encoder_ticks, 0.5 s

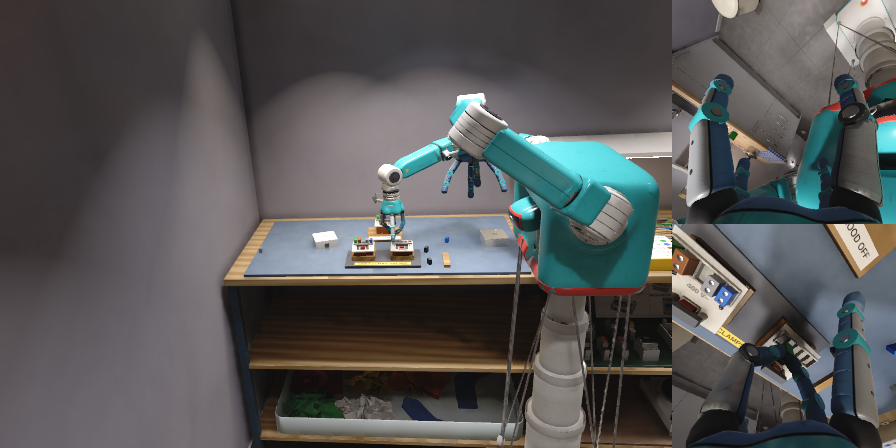R joints 65 70 -76 84 -88 76 28, 489 -419 112, -3 0 -100, -100 1 3, 4, tips 0 -7 121, 81 0 120, 0 10 122, -75 0 122. L joints 125 27 -74 99 -50 115 9, 271 60 426, 1 50 -87, -1 -87 -50, 126, tips 0 73 123, 73 0 123, 0 -73 123, -73 0 123. Torso joints 534. Base. Camera 445 1368 864, 13 -92 -37, -99 -11 -7
2793,2842,1187,3009,1045,2910,2371,4,0,-7,121,81,0,120,0,10,122,-75,0,122,3469,2355,1205,3180,1479,3360,2154,126,0,73,123,73,0,123,0,-73,123,-73,0,123,534,0,0,2048

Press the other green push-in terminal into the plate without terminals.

2783,2801,1176,2955,1047,2917,2352,0,0,24,91,85,0,117,0,-33,67,-75,0,122,3469,2355,1205,3180,1478,3360,2153,126,0,73,123,73,0,123,0,-73,123,-73,0,123,534,0,0,2048
